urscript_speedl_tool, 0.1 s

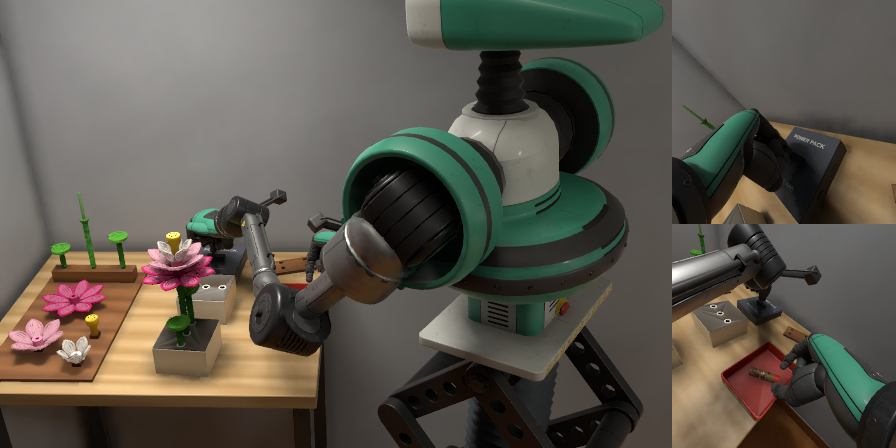R -54 720 1147, -35 94 -4, -35 -9 93, 13, tips 15 27 125, 15 66 126, 6 43 74, -10 40 66, -22 39 60. L -273 743 1321, -18 94 29, 70 33 -63, 0, tips 21 -44 80, 17 -47 124, 6 -44 74, -10 -40 66, -22 -38 60. Base. Camera 800, -1 46 89, 100 2 0

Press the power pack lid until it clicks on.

speedl(in_tool([0.000, 0.000, 0.000, 0.00, 0.00, 0.00]), a=5) # right
rq_move(222) # right
set_thumb([0.000, 0.000, 0.000]) # right
set_index([0.000, 0.000, 0.000]) # right
set_middle([0.000, 0.000, 0.000]) # right
set_ring([0.000, 0.000, 0.000]) # right
set_little([0.000, 0.000, 0.000]) # right
speedl(in_tool([-0.004, 0.009, 0.033, 0.00, 0.00, 0.00]), a=5) # left
rq_move(255) # left
set_thumb([0.000, 0.000, 0.000]) # left
set_index([0.000, 0.000, 0.000]) # left
set_middle([0.000, 0.000, 0.000]) # left
set_ring([0.000, 0.000, 0.000]) # left
set_little([0.000, 0.000, 0.000]) # left
set_base([0.000, 0.000, 0.00])
